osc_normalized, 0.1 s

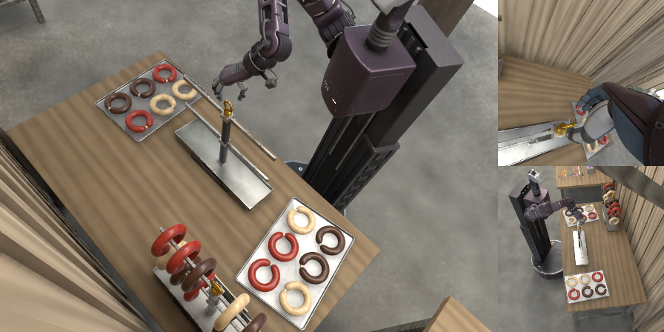R 435 -19 398, 0 0 -100, 97 -24 0, 42, tips 13 12 104, 18 66 106, 3 67 106, -11 67 102, -23 69 91. Base. Camera 650 608 1158, -24 -45 -86, -96 27 12

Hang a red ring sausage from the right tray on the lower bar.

[0.000, 0.000, 0.000, 0.000, 0.000, 0.000, -0.05, 0.000, 0.000, 0.000, 0.000, 0.000, 0.000, 0.000, 0.000, 0.000, 0.000, 0.000, 0.000, 0.000, 0.000, 0.000, 0.000, 0.000, 0.000]
